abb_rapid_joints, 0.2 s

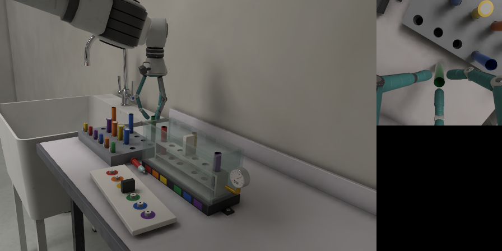R joints 71 28 -78 76 73 -88 -29, 678 -171 101, 0 0 -100, 25 97 0, 26, tips 0 -20 200, 17 10 200, -17 10 200. Torso joints 486. Base. Camera -109 -895 411, 77 56 -30, 60 -80 5
MoveAbsJ [70.6,28.2,-77.8,75.7,72.5,-88.2,-29.4], vmax, fine, tool0;
g_MoveTo 26.4;
Set_thumb [0.0,-19.6,199.7];
Set_index [17.1,9.9,199.6];
Set_middle [-16.8,9.7,199.6];
Set_torso [485.8];
Set_base [0.0,0.0,0.0];

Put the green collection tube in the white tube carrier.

MoveAbsJ [70.6,28.2,-77.8,75.8,72.5,-88.2,-29.4], vmax, fine, tool0;
g_MoveTo 15.7;
Set_thumb [0.0,-13.6,199.8];
Set_index [12.2,6.9,199.6];
Set_middle [-12.6,6.6,199.6];
Set_base [0.0,0.1,0.0];
